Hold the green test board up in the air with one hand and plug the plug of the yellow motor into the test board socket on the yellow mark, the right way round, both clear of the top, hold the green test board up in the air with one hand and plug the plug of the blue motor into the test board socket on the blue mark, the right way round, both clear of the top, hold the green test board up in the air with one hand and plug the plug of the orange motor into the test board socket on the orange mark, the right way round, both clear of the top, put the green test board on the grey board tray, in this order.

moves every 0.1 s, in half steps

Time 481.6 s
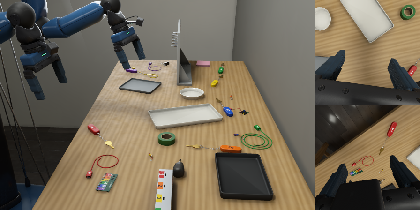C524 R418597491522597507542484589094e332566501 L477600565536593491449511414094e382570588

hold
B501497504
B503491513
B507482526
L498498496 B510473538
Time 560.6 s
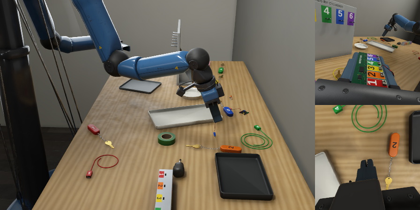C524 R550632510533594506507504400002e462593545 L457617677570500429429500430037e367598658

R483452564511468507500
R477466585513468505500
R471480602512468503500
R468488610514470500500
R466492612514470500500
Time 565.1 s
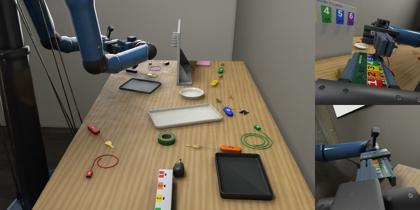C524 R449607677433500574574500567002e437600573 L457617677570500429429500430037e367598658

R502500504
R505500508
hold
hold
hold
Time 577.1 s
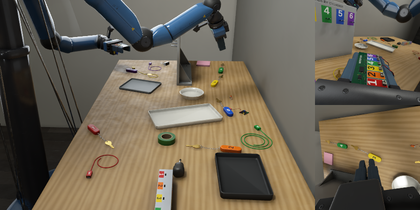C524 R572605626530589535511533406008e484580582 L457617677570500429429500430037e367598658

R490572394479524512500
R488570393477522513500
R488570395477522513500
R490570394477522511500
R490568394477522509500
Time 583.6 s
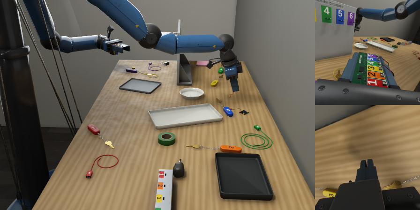C524 R586642602530594515484520403003e491576577 L457617677570500429429500430037e367598658

R515468541526504499500
R515470543524504499500
R514474539518504500500
R512480535514502498500
R509486525510502499500
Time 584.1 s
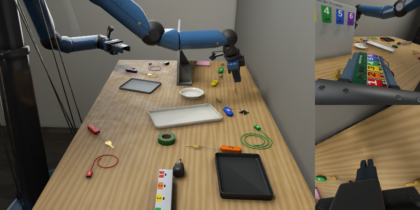C524 R590635612532590530481537409003e493573578 L457617677570500429429500430037e367598658

R506492513506502499500
R501496506
hold
R500500500
hold
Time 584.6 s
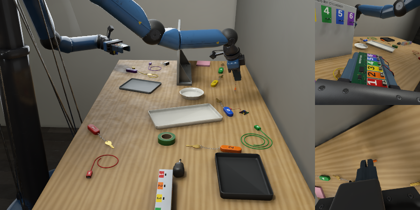C524 R590635614532589532480539410003e494572578 L457617677570500429429500430037e367598658

hold
hold
hold
hold
hold
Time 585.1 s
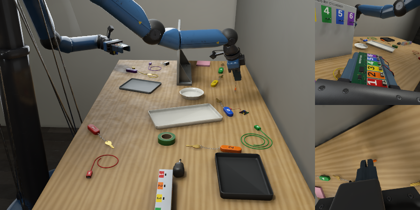C524 R590635614532589532480539410003e494572578 L457617677570500429429500430037e367598658

hold
hold
hold
R498500498
R498504496
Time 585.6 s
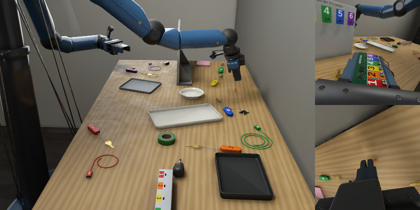C524 R590635614532589532480539410003e494572578 L457617677570500429429500430037e367598658

R495508494
R493510491
R490510485502500500500
R488510481504500498500
R485514477506500497500
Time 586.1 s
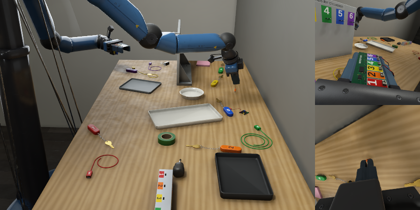C524 R587638610533588533481541411003e491575576 L457617677570500429429500430037e367598658

R485514475508500499500
R485516475508498499500
R486518479508498497500
R488522481508500497500
R488522483508500499500
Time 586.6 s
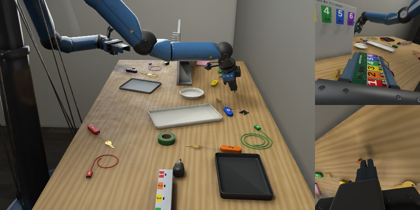C524 R584644604534585540482548414003e486580571 L457617677570500429429500430037e367598658

R490524485506500499500
R493522489506500497500
R493520493
R495518494502500500500
R498512496
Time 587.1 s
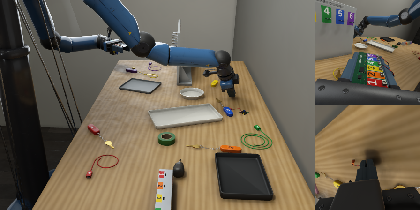C524 R582649601534583543482551416003e484582569 L457617677570500429429500430037e367598658

R500506496500500500510
R500502498500500500506
hold
hold
hold
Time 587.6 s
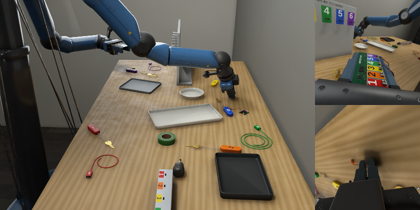C524 R582650601534583543482551416007e485582569 L457617677570500429429500430037e367598658

hold
hold
hold
hold
hold
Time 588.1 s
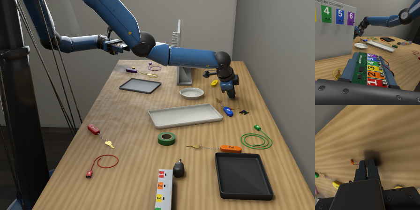C524 R582650601534583543482551416007e485582569 L457617677570500429429500430037e367598658

hold
hold
hold
hold
hold
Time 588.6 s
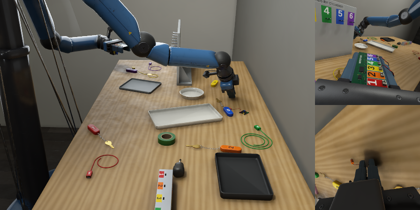C524 R582650601534583543482551416007e485582569 L457617677570500429429500430037e367598658

R498496500
R498494500496502498500
R498494500486506498500
R498494502475510497500
R498496504461518494500
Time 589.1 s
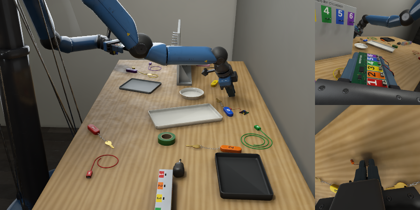C524 R582649601539588529478539411007e482584571 L457617677570500429429500430037e367598658

R496496502449524492500
R496494502445524490500
R496496502451522491500
R498494502463516492500
R500494500475510495500
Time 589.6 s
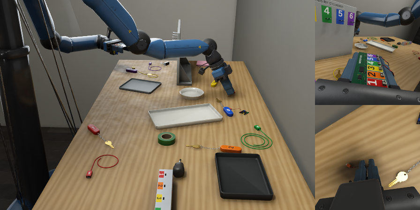C524 R581647602547586483463503407007e480583583 L457617677570500429429500430037e367598658

R498498498488506497500
hold
hold
hold
R500504502
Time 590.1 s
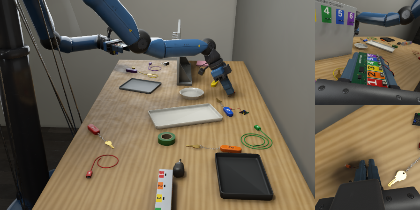C524 R581648602548586480461500408007e480582584 L457617677570500429429500430037e367598658

R502508502500500502500
R502510500
R502512500
R500510500
R500506500
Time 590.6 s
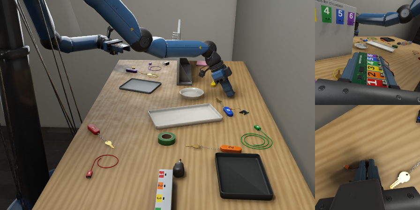C524 R581650602547586480461500408007e482581585 L457617677570500429429500430037e367598658

hold
hold
hold
hold
R502498498500500500492
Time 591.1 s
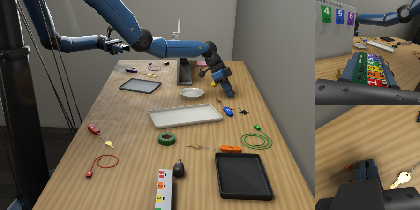C524 R581650602547586480461500408007e482581585 L457617677570500429429500430037e367598658

hold
R500498500
hold
hold
hold
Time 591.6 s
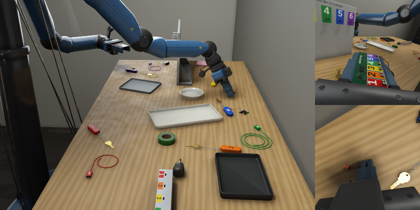C524 R581650602547586480461500408002e482581585 L457617677570500429429500430037e367598658

hold
hold
hold
hold
hold
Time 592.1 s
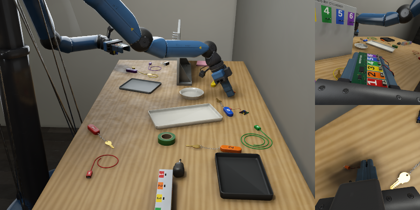C524 R581650602547586480461500408002e482581585 L457617677570500429429500430037e367598658

hold
hold
hold
hold
hold
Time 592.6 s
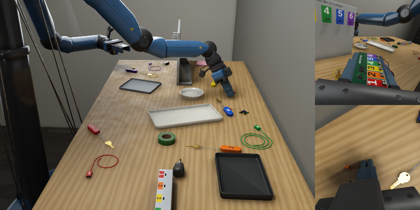C524 R581650602547586480461500408002e482581585 L457617677570500429429500430037e367598658

hold
R500494500
R500488500
R498476500500496502500
R498460500501492506500
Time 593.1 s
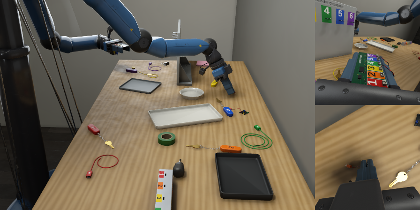C524 R581646602546586481463499407002e481582584 L457617677570500429429500430037e367598658

R496442500501486510500
R492430503501480512500
R479432506504474516500
R459440509504472518500
R431458510504472516500
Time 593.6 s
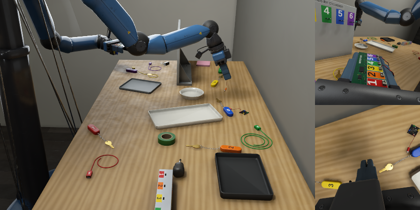C524 R574629604538592493484498401002e479584581 L457617677570500428428500430037e367598658

R405476515504472516500
R387492517504472516500
R377500518504474514500
R373502518506474513500
R373502518508474513500
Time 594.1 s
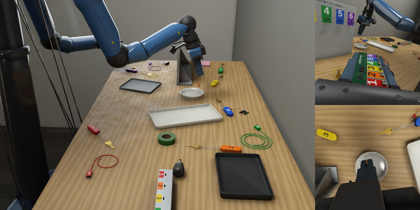C524 R543627607527596505510502401002e459595576 L457617677570500428428500430037e367598658

R373504516508474513500
R373504516507472511500
R373502518507472511500
R373502520507472511500
R382500521511468511500
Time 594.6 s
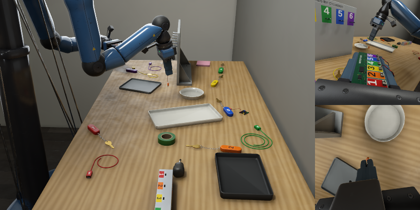C524 R508627612515597517536511407002e437601568 L457617677570500428428500430037e367598658

R394496526515464510500
R413492536519456512500
R430488544523446511500
R447482550529440511500
R460478555535438508500
